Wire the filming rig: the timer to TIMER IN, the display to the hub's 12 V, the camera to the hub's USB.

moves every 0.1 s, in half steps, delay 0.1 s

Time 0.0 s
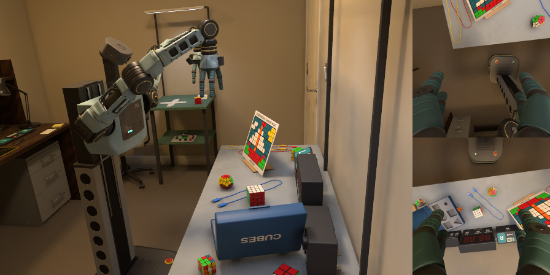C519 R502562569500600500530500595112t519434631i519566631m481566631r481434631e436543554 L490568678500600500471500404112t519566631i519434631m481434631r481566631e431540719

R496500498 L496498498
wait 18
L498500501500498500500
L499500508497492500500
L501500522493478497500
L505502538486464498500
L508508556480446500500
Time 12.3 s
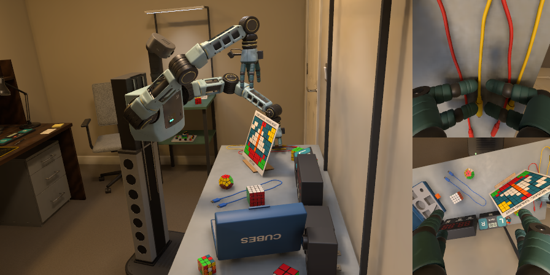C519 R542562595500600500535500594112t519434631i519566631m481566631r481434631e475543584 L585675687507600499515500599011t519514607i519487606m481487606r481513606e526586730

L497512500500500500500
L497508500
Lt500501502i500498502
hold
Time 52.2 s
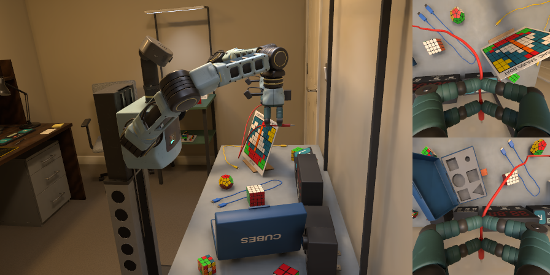C519 R550586509499600500519500598000t519495609i519507609m481507609r481493609e480544481 L559591593503599515520484597000t519505609i519493609m481492609r481508609e513547647

L504638492520500493500e529532469
L506640491521502495500e531536461
L506640491521502495500e532540452
L506640491520502493500e533548447
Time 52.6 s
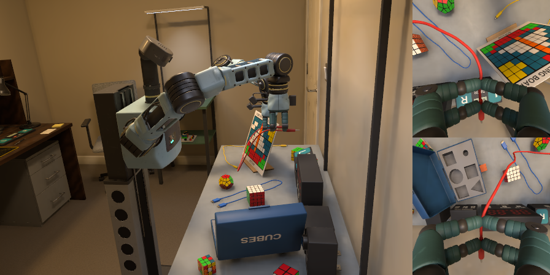C519 R553590510500600500518500598000t519495609i519507609m481507609r481493609e482546482 L561619592506595529520470593000t519505609i519493609m481492609r481508609e520555640

L509638491520502493500e533554439
R497500502 L513634488518502494500
L519628486518502494500
L524610492514502495500
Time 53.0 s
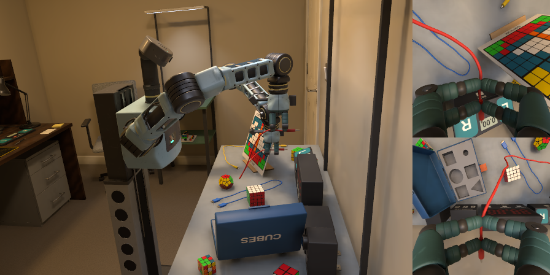C519 R553590510500600500518500598000t519495609i519507609m481507609r481493609e482546482 L563643590509591541520458589000t519505609i519493609m481492609r481508609e525565629

L528590504511502495500
L525568524e514558492
L520554538e510546520
L515544548e510544535
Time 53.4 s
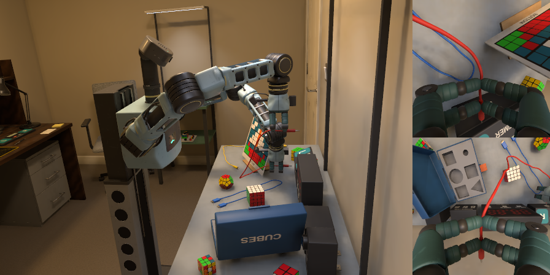C519 R553590509500600500518500598000t519495609i519507609m481507609r481493609e482546482 L568658592511588547520452585000t519505609i519493609m481492609r481508609e528575626

L512538548e509542536
L511530539
L507522527
L503510515
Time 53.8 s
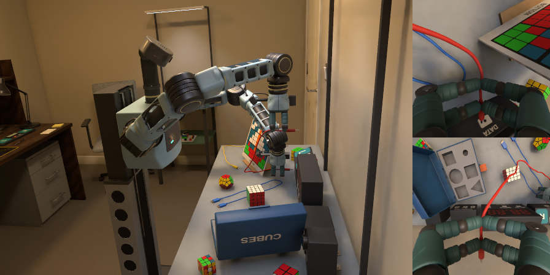C519 R553590510500600500518500598000t519495609i519507609m481507609r481493609e482546482 L570664598511588546520452586000t519505609i519493609m481492609r481508609e528579631

hold
L498500504
hold
hold
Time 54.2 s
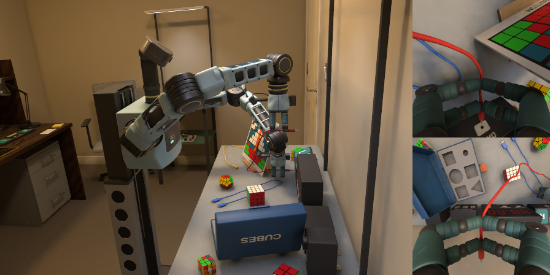C519 R553590510500600500518500598000t519495609i519507609m481507609r481493609e482546482 L570666600512588546520452586000t519505609i519493609m481492609r481508609e528580632

hold
L502496499
L506496498
L510496497
L513498498
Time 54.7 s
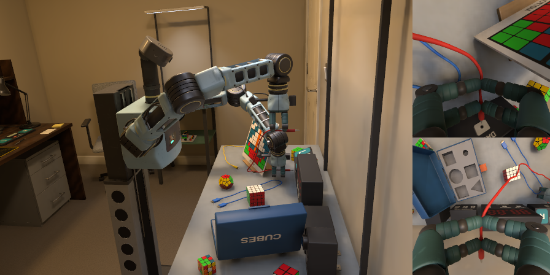C519 R553590510500600500518500598000t519495609i519507609m481507609r481493609e482546482 L571666600512588546520452586000t519505609i519493609m481492609r481508609e528580631

L516498498
L518498497
L518498497
L519498496
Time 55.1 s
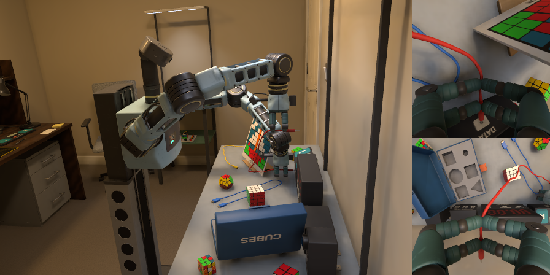C519 R553590510500600500518500598000t519495609i519507609m481507609r481493609e482546482 L574666600512588546519452586000t519505609i519493609m481492609r481508609e529582630

L519498496
L522498496
L520500498
L518498497
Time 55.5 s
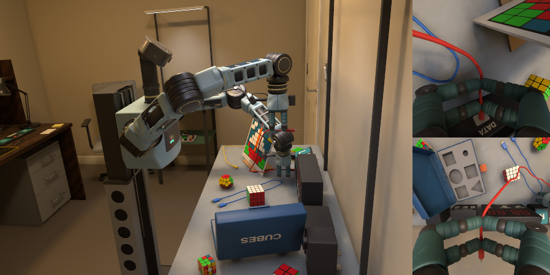C519 R553590510500600500518500598000t519495609i519507609m481507609r481493609e482546482 L576666599511588546520452586000t519505609i519493609m481492609r481508609e529583628

L518498497
hold
hold
hold
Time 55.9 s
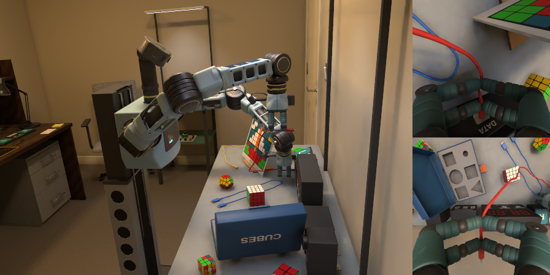C519 R552589510500600500518500598000t519495609i519507609m481507609r481493609e483546482 L577665599512588546520452586000t519505609i519493609m481492609r481508609e529583627

hold
R502500499
hold
hold
hold
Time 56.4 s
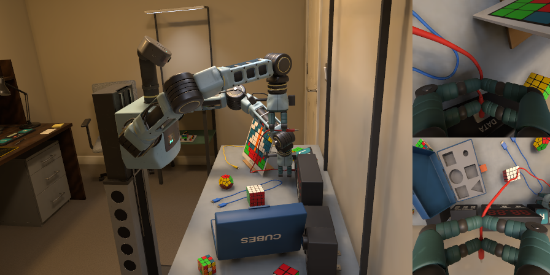C519 R553590510500600500518500598000t519495609i519507609m481507609r481493609e483546482 L577665599512588546520452586000t519505609i519493609m481492609r481508609e529583627

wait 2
L506500501
L501500502
L497500502
L494500502
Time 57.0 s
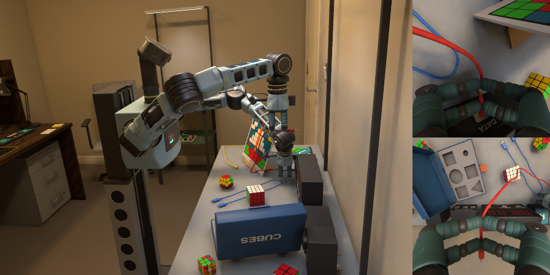C519 R553590510500600500518500598000t519495609i519507609m481507609r481493609e483546482 L578665599512588546519452586000t519505609i519493609m481492609r481508609e529583627

hold
hold
hold
hold
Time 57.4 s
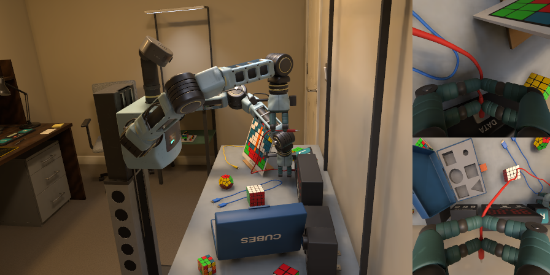C519 R553590510500600500518500598000t519495609i519507609m481507609r481493609e482546482 L577666599512588546519452586000t519505609i519493609m481492609r481508609e529583628

hold
L495498504
hold
hold
hold
